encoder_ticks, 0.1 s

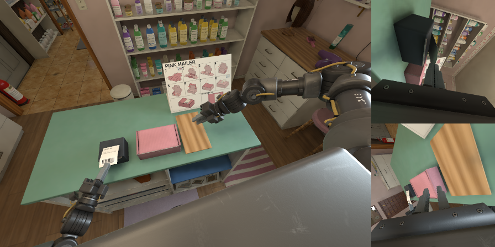R joints 75 56 -105 111 -25 -4 -26, 509 -213 158, 30 62 -73, -24 -69 -68, 20. L joints 24 50 -102 104 64 0 -48, 439 232 105, 88 -47 -5, 6 -1 100, 0. Torso joints 886. Base. Camera 121 -23 732, 55 -19 -81, -32 -95 0
2901,2689,854,3308,1768,1997,1758,20,2316,2620,882,3232,2777,2048,1500,0,886,0,0,2048

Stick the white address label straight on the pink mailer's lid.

2901,2689,854,3307,1767,1998,1758,20,2293,2650,863,3336,2805,2045,1416,0,886,0,0,2048
